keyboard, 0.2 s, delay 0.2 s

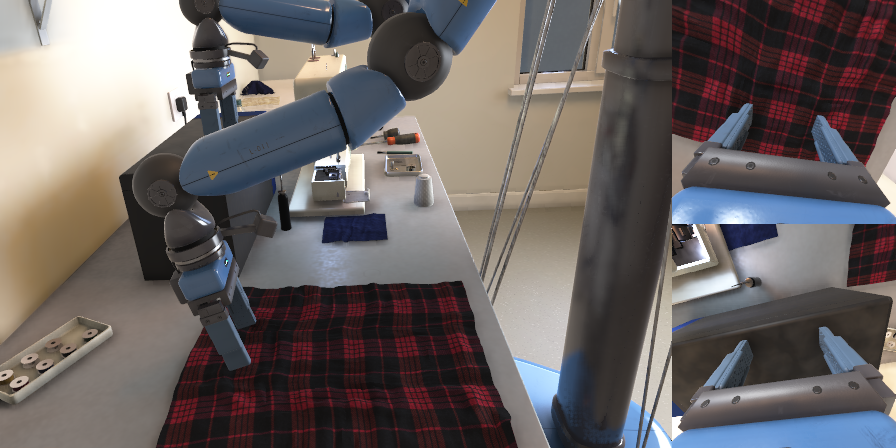R -220 231 920, 0 100 0, -8 0 -100, 94. L -153 412 559, 26 96 -3, 8 -6 -100, 84. Camera 449, -3 42 91, 100 6 0

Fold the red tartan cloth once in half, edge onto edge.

L> a11 w1 k4 q13 j4 x17
